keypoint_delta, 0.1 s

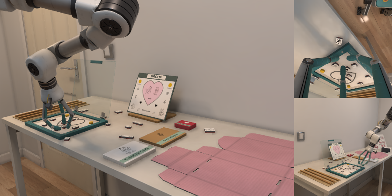R -352 345 1024, 2 90 44, -93 -14 34, 25, tips 0 -19 199, 17 9 200, -17 10 200. Base. Camera 394, -1 23 97, 100 4 0

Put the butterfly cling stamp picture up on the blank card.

R512501474495501496507498502t500501500i500500500m500500500 B500500500
